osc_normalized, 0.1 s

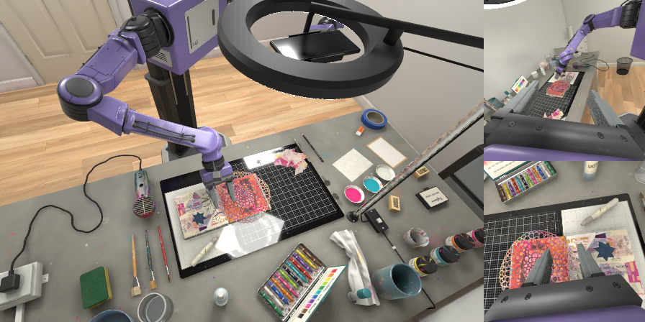R 514 -453 85, 48 -32 -81, -57 -82 -1, 49. L 508 66 355, -17 -95 -24, -87 26 -42, 94. Camera 705 -737 821, -25 51 -83, 86 51 6

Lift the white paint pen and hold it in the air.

[0.011, -0.072, -0.003, 0.004, -0.004, -0.114, -0.01, 0.000, 0.000, 0.000, 0.000, 0.000, 0.000, -1.00]
